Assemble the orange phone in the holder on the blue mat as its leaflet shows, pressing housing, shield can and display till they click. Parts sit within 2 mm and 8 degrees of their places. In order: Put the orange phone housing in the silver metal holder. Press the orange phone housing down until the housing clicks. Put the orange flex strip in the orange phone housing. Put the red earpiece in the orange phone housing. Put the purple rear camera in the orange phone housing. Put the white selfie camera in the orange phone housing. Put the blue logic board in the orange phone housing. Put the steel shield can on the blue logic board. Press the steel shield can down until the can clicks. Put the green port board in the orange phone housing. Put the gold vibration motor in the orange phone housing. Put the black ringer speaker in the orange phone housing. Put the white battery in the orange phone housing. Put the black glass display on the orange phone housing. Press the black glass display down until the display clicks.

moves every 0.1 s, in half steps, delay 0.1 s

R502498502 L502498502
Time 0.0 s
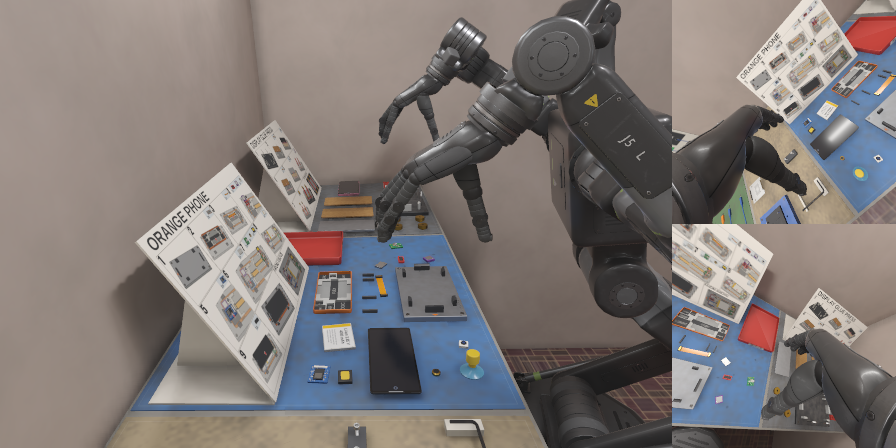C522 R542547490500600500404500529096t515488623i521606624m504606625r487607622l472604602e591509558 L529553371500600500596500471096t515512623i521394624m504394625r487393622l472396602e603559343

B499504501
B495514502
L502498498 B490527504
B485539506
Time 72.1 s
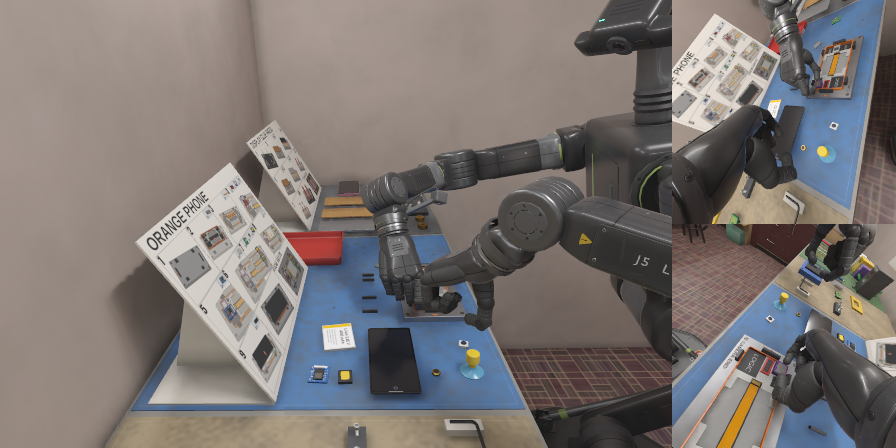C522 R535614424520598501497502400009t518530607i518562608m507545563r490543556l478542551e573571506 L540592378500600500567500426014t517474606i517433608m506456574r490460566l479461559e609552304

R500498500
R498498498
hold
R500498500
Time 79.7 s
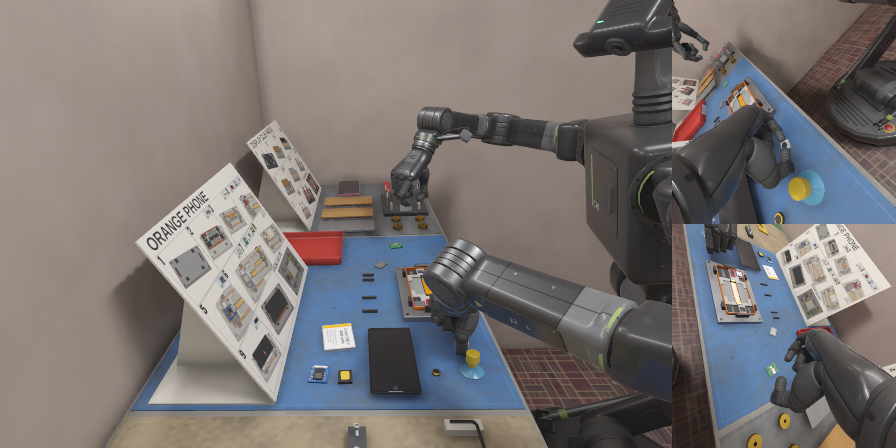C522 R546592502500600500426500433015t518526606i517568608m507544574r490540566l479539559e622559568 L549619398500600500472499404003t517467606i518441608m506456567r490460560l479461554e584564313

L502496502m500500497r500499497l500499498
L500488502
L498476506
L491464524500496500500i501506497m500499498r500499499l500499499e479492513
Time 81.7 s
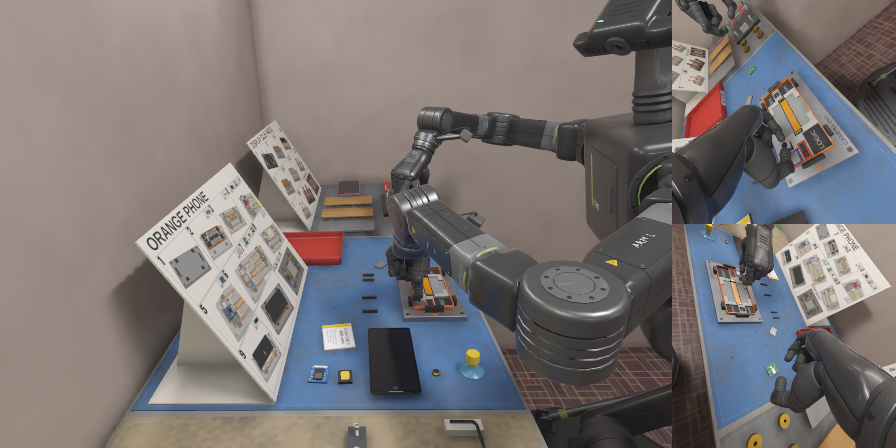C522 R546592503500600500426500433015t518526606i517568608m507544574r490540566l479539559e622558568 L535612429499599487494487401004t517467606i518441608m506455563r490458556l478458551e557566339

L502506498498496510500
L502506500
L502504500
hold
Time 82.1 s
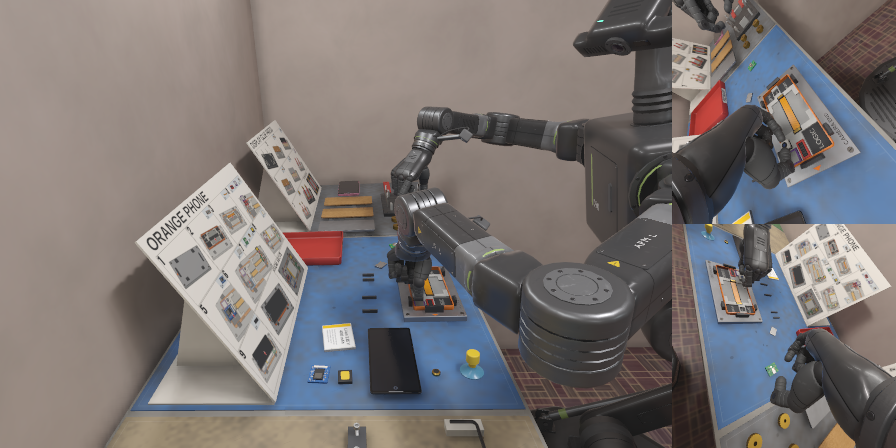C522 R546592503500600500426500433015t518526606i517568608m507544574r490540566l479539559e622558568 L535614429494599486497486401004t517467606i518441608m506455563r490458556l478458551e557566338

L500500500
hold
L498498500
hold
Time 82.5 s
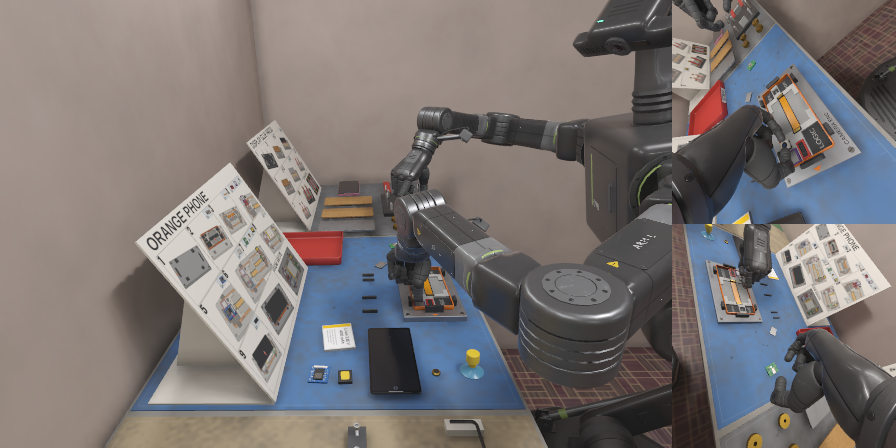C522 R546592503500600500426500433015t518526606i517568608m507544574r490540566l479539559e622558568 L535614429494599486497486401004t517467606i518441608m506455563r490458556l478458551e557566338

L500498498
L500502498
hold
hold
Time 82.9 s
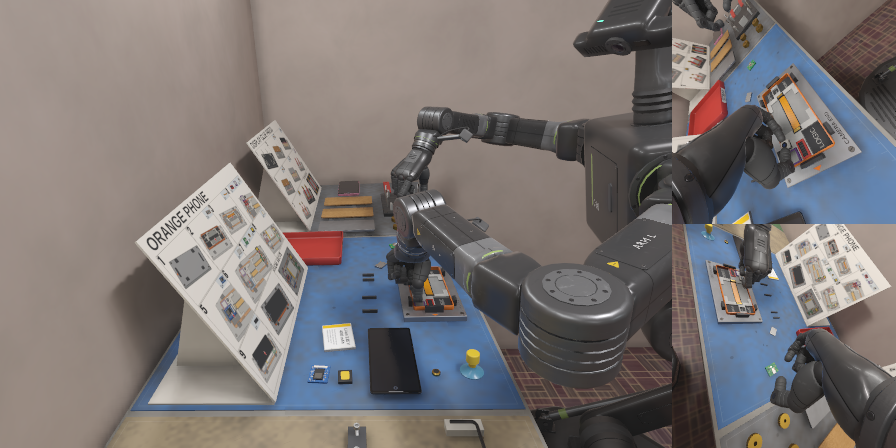C522 R547592503500600500426500433015t518526606i517568608m507544574r490540566l479539559e622558568 L534614429494599486496486401004t518467606i518441608m506455563r490458556l478458551e557567338

L500500500
L500500502
hold
L500500502
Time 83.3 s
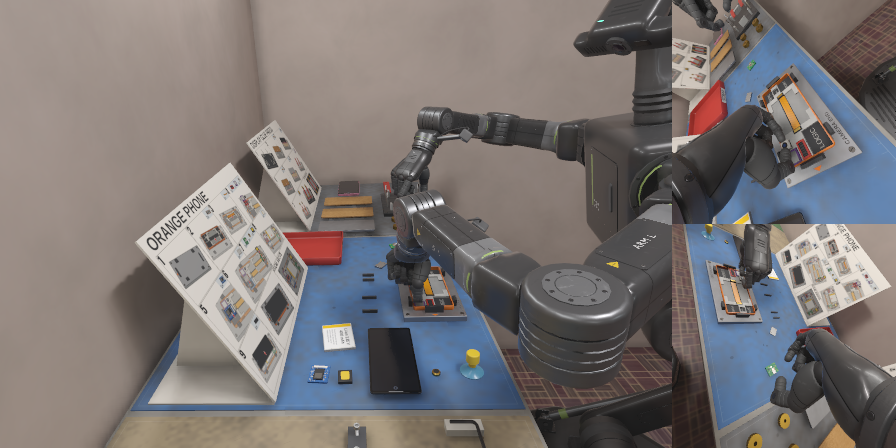C522 R546592503500600500426500433015t518526606i517568608m507544574r490540566l479539559e622558568 L534615429494599486496486401004t518467606i518441608m506455563r490458556l478458551e557567338

L500500502506498500500
L500500500514498499500
L500500498516500499500t500497499i500503499
L500500498510500500500t500501500i500501500
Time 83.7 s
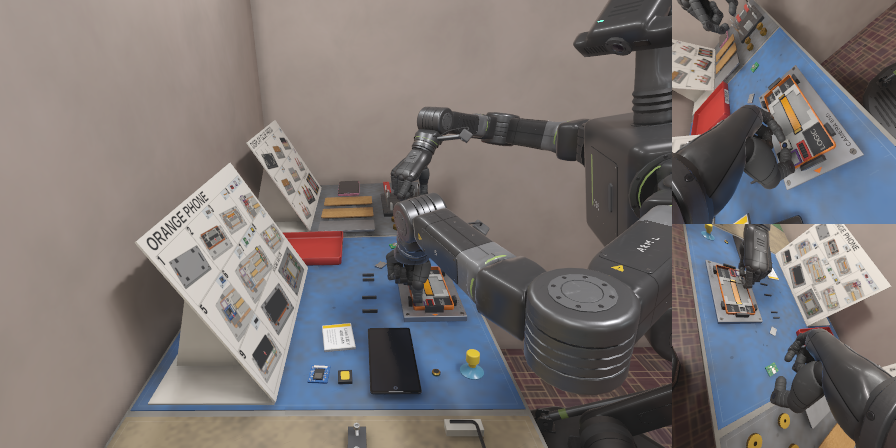C522 R546592503500600500426500433015t518526606i517568608m507544574r490540566l479539559e622558568 L534615430495600492497492400004t518467606i518441608m506455563r490458556l478458551e558567337

L500500498i500499500
L502500498502500500500t500502500i500498500
hold
hold
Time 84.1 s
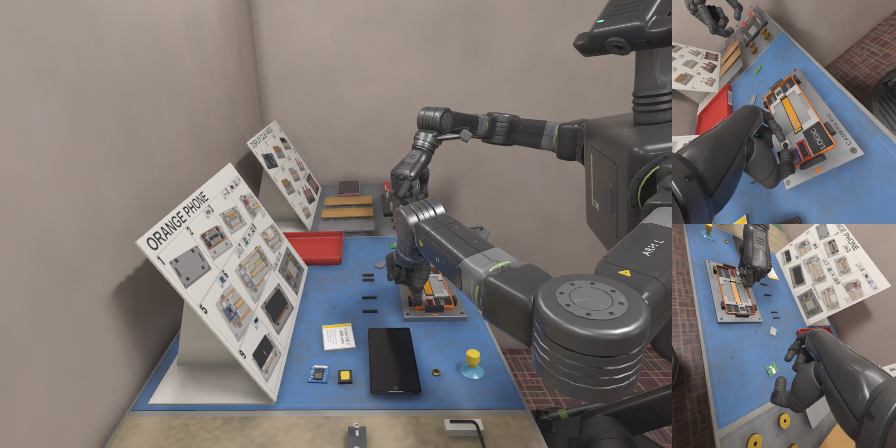C522 R546592503500600500426500433015t518526606i517568608m507544574r490540566l479539559e622558568 L534615430495600495497495400006t518468606i518440608m506455563r490458556l478458551e560568335

L502498498
hold
hold
L502492500502500498500
L502486500504502496500
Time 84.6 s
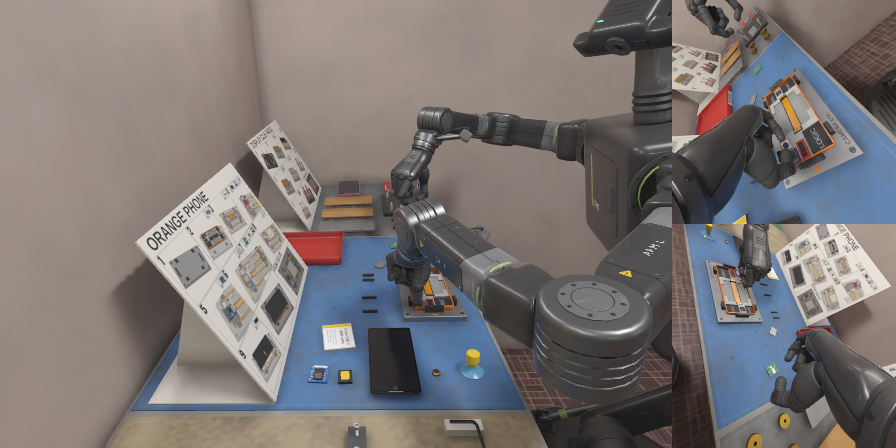C522 R546592503500600500426500433015t518526606i517568608m507544574r490540566l479539559e622558568 L534615429495600495497495400006t518469606i518439608m506455563r490458556l478458551e560568335

L502484500506502494500i500499500m500501502r500501502l500501501
L502490500508502494500t500499500m500501506r500501504l501502503
L502500500506502496500m500502507l501502506
L502508500502502498500m500501507r500501507l500501504
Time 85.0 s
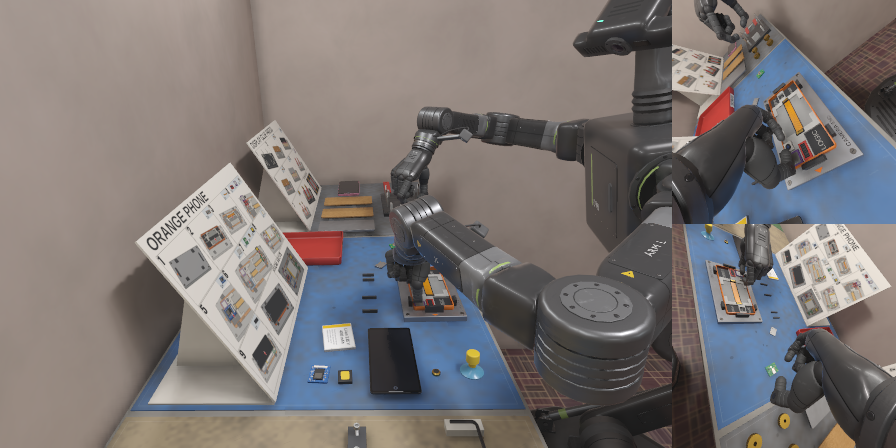C522 R546592503500600500426500433015t518526606i517568608m507544574r490540566l479539559e622558568 L535613430499600499495499400006t518469607i518438608m506456565r490459558l478459552e560568335

L502508500m500500506l500500502
L502506500m500499504l500500502
L502502498r500500502
L502500496
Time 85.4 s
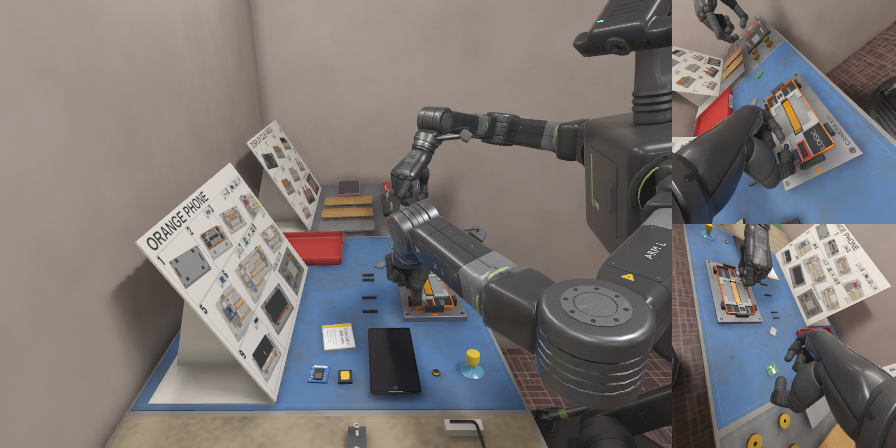C522 R546592503500600500426500433015t518526606i517568608m507544574r490540566l479539559e622558568 L535614430500600500495500400006t518468606i518438608m506457573r490460564l478460556e560569335

L502498494l501500501
Ll501500501
L502498496
L502498496l500500501
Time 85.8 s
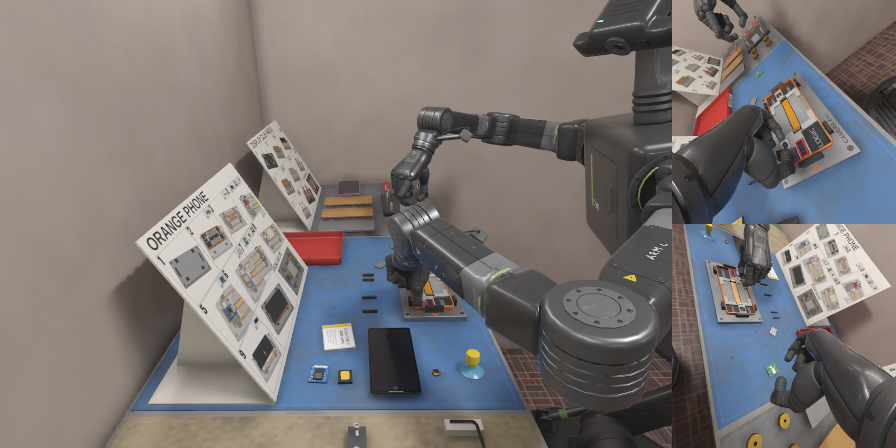C522 R546592503500600500426500433015t518526606i517568608m507544574r490540566l479539559e622558568 L535615429500600500495500400005t518468606i518438608m506457574r490460566l479460558e561569334

L502498496l500501501
L502498496
hold
hold
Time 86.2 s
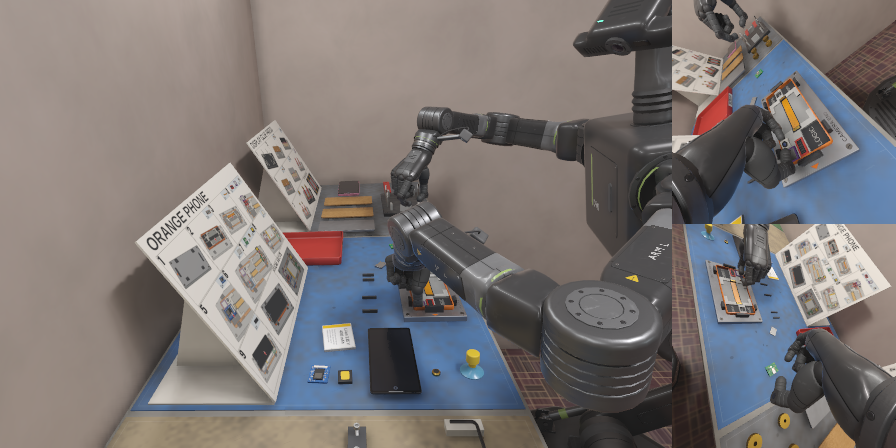C522 R546592503500600500426500433015t518526606i517568608m507544574r490540566l479539559e622558568 L535615428500600500495500400006t518468606i518437608m506457574r490460566l478461559e561569333

hold
L502492498
L502488500
L500488504
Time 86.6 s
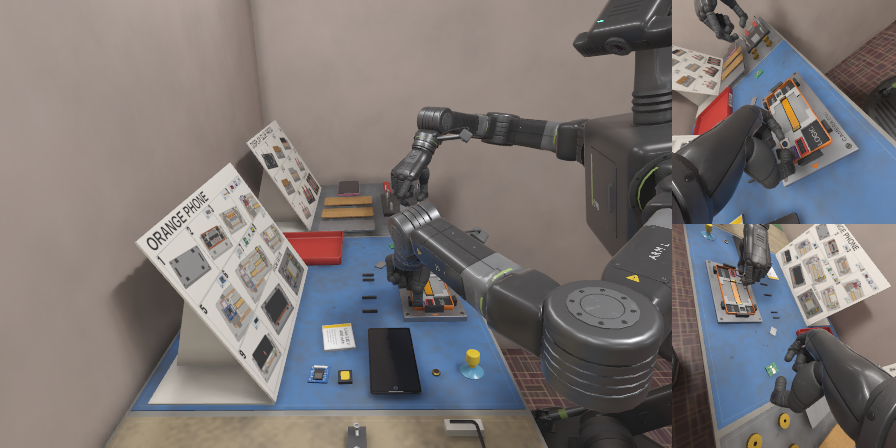C522 R546592503500600500426500433015t518526606i517568608m507544574r490540566l479539559e622558568 L535614428500600500495500400006t518468606i518437608m506456574r490460566l478461559e561569333

L502492508
L502500506
L502506502
L502508500
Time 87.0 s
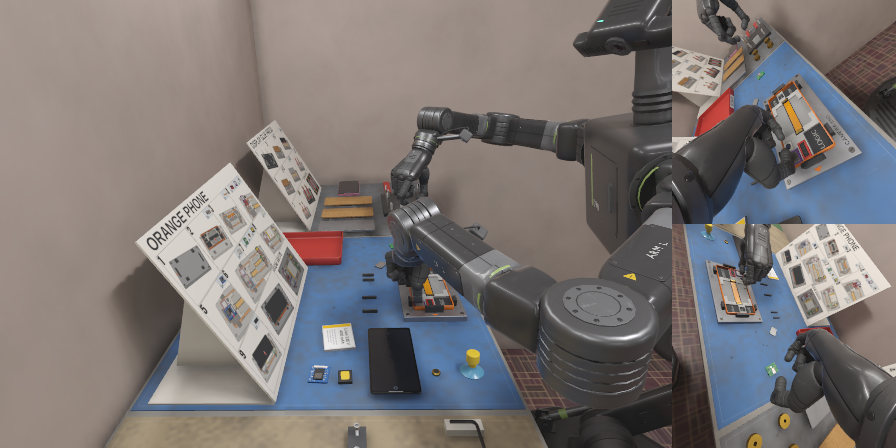C522 R546592503500600500426500433015t518526606i517568608m507544574r490540566l479539559e622558568 L535613429500600500495500400006t518468606i518438608m506456574r490460566l478461559e561569334

L502504500
L502502498
L500500496
L500498494
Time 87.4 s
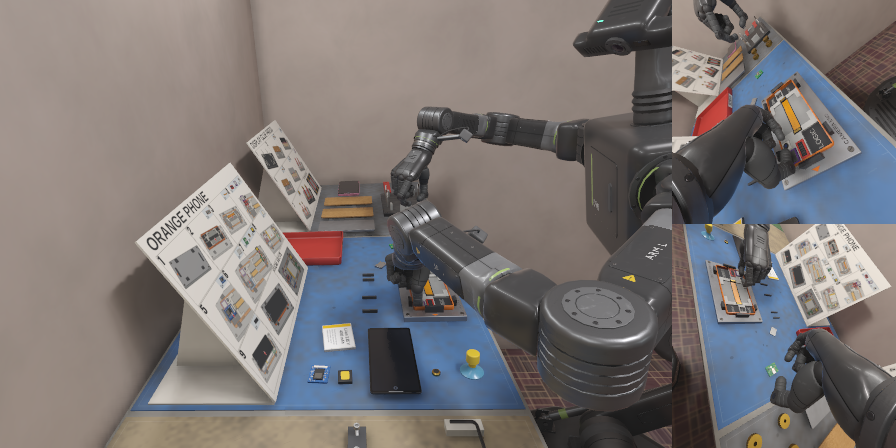C522 R546592503500600500426500433015t518526606i517568608m507544574r490540566l479539559e622558568 L535615429500600500495500400006t518468606i518438608m506456574r490460566l478461559e561569334

L502498494
L502498494
hold
hold
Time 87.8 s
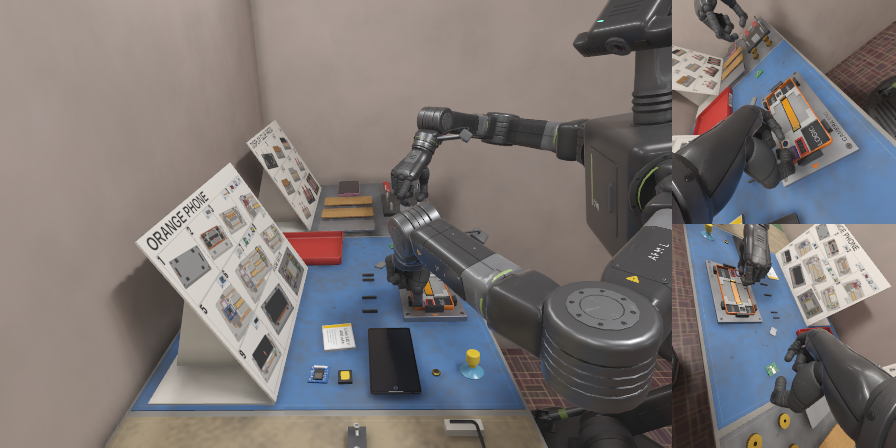C522 R546592503500600500426500433015t518526606i517568608m507544574r490540566l479539559e622558568 L535615428500600500495500400006t518468606i518437608m506456574r490460566l478461559e561569333

L502498498
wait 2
L498488494t500506500i499495499
L489478486t499510499i498488499
L470470467t499512501i498486499e506482490
L452472450500502500500t499509502i499492500e509480484
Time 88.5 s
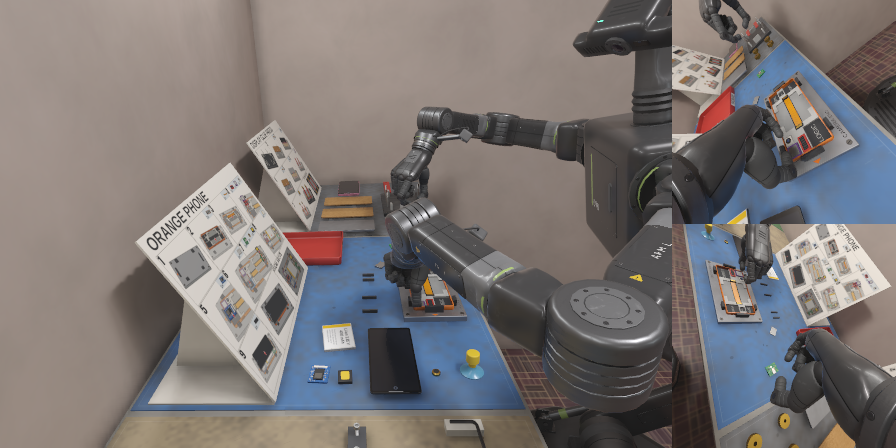C522 R546592503500600500426500433015t518526606i517568608m507544574r490540566l479539559e622558568 L532611425500600500494500400020t517477606i517427607m506456574r490460566l478461559e562568332

L435476433t499505500
L426484427500504500500
L422488422500504500500i500501500
L424494421500506500500
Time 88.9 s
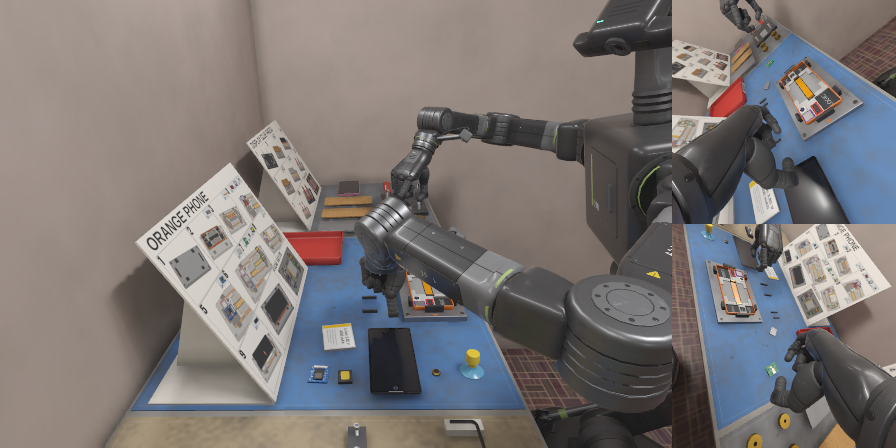C522 R546592503500600500426500433015t518526606i517568608m507544574r490540566l479539559e622558568 L520608413500600500493500400026t516481606i516424607m506456574r490460566l478461559e564566330

L424498421500506500500
L426504425
L424508425498504500500
L429514429498504500500e477498529
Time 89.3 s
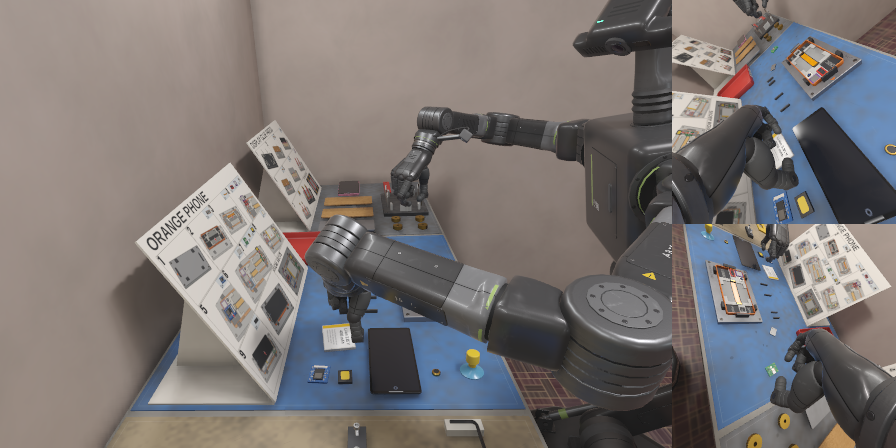C522 R546592502500600500426500433015t518526606i517568608m507544574r490540566l479539559e622558568 L504608397500600501489501401026t516481606i516425607m506456574r490460566l478461559e563566331

L439518439498504502500e477496529
L452520450
L468520467
L481516481
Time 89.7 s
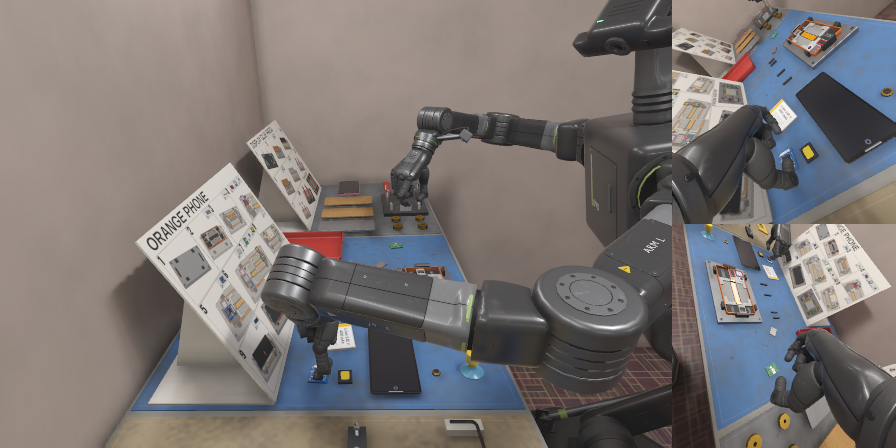C522 R546592502500600500426500433015t518526606i517568608m507544574r490540566l479539559e622558568 L492613385500600500487500401026t516481606i516425607m506456574r490460566l478461559e558566337

L494510492
hold
L502498500500500500500
hold
hold
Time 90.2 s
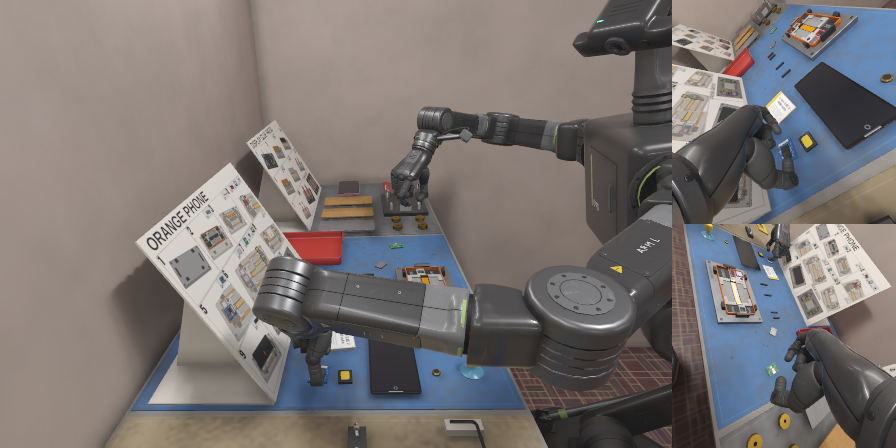C522 R546592502500600500426500433015t518526606i517568608m507544574r490540566l479539559e622558568 L491615384500600500487500401026t516481606i516425607m506456574r490460566l478461559e557567338

L502502500
L502508500
L502514500
L502516500
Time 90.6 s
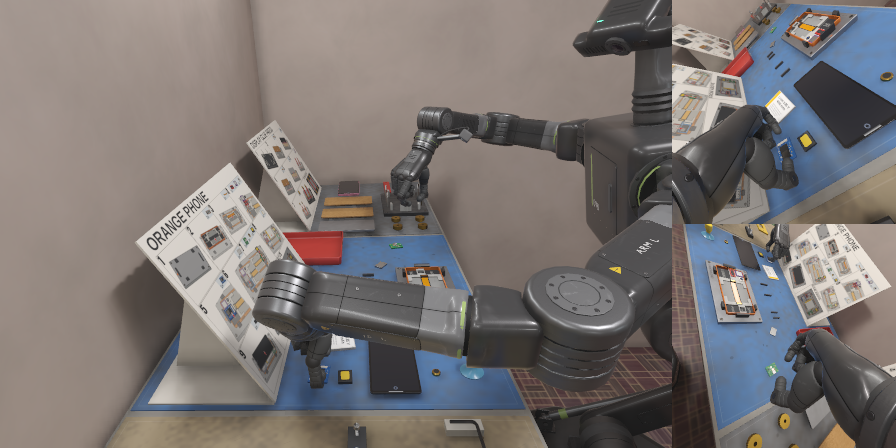C522 R546592503500600500426500433015t518526606i517568608m507544574r490540566l479539559e622558568 L491616384500600500487500401026t516481606i516425607m506456574r490460566l478461559e557568339

L502514500
L502510500
L502506502
hold
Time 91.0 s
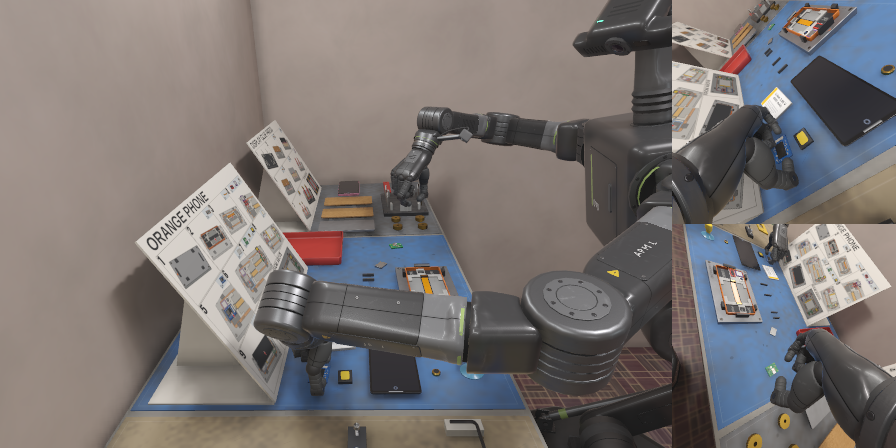C522 R546592502500600500426500433015t518526606i517568608m507544574r490540566l479539559e622558568 L491619384500600500487500401026t516481606i516425607m506456574r490460566l478461559e557569339

hold
Lt500498500i500502500
Lt501496500i501505500
L502498500
Lt501497500i501505500
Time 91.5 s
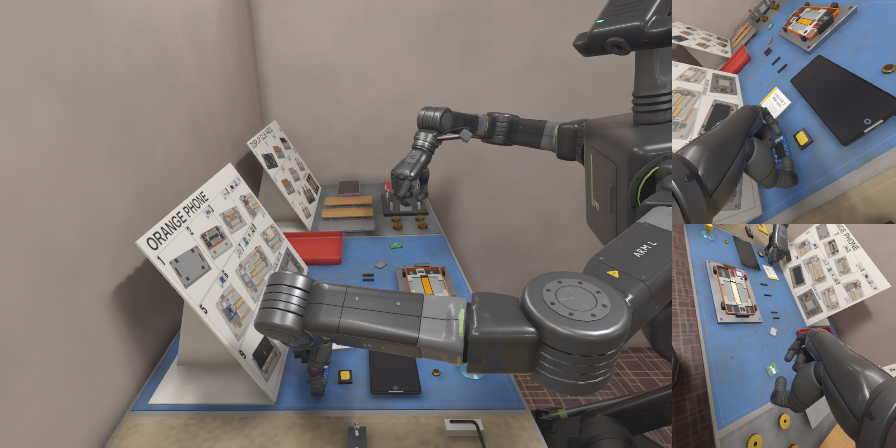C522 R546592502500600500426500433015t518526606i517568608m507544574r490540566l479539559e622558568 L491620384500600500487500401022t516479606i517428607m506456574r490460566l478461559e557569339

Li500504500
Lt500501500i500501500
Lt499498500i500503499m500500498r500499498l501499498
Lt500495499i501505498m500500497r500500497
Lm500500497l501499497
Lt500494498i501507498m500500497r500500497
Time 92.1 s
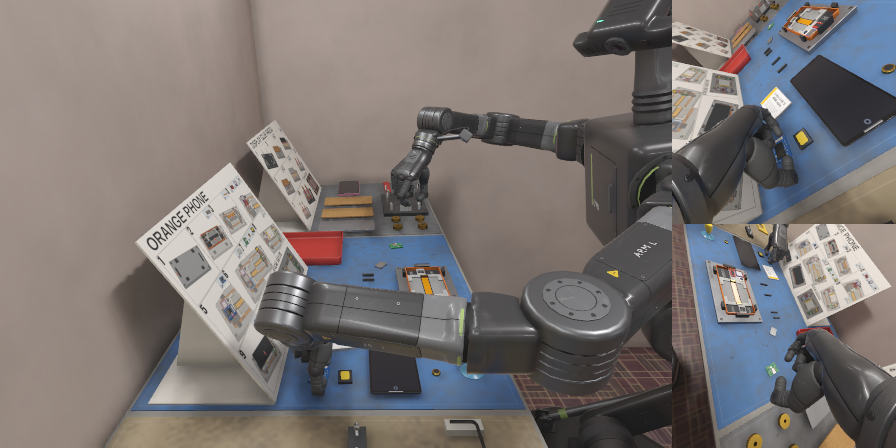C522 R546592503500600500426500433015t518526606i517568608m507544574r490540566l479539559e622558568 L491619384500600500487500401020t517478607i517430608m506456572r490460564l479460558e557569339

Li501508498m500500497r500500497l500500498
Lt500494498m500500497l500500498
Lm500500497r500500497l500500498
hold
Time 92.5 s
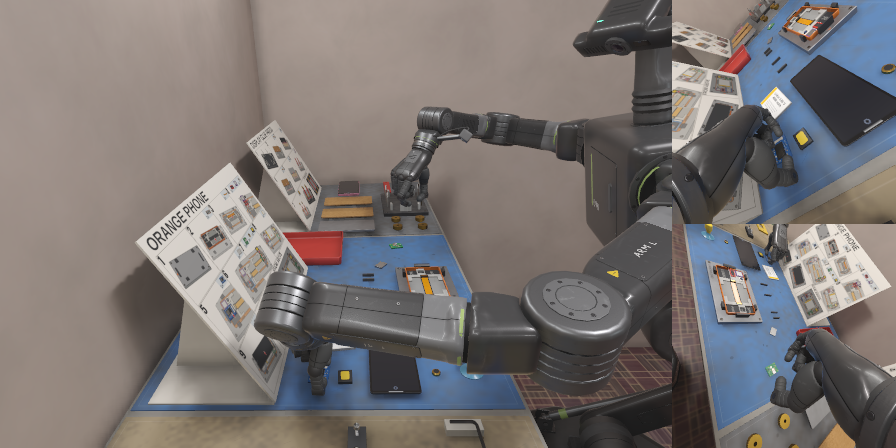C522 R546592502500600500426500433015t518526606i517568608m507544574r490540566l479539559e622558568 L491619384500600500487500401020t517478607i517430608m506456569r490460561l479460555e557569339

L504492502m500500497r500499497l500499498
L504482502
L516464509m500500497r500499498l500499498
L533448522
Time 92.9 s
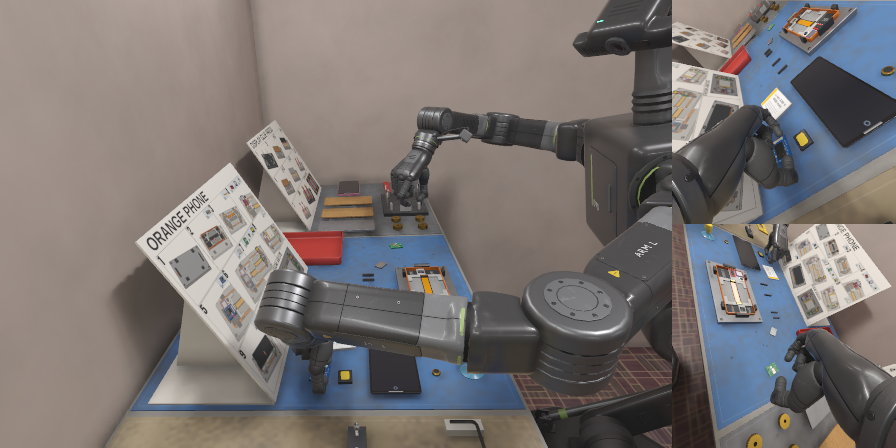C522 R546592502500600500426500433015t518526606i517568608m507544574r490540566l479539559e622558568 L491618384500600500487500401019t517478607i517430608m506456565r490459558l478459553e557569339

L556442537500498496500
L575448553502498492500m500499499r500499499l500499499e521482469
L585458560503498488500
L589470564503498486500
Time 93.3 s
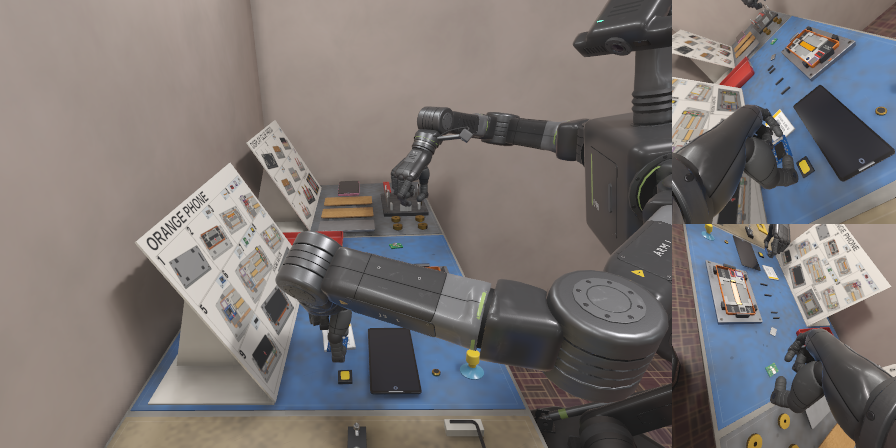C522 R546592502500600500426500433015t518526606i517568608m507544574r490540566l479539559e622558568 L501608391502600500488500401020t517478607i517430608m506456563r490459557l478459552e561566333

L591478566503496484500r499498499
L593486568503496484500
L595492568503496484500
L593498566503496484500e506500494
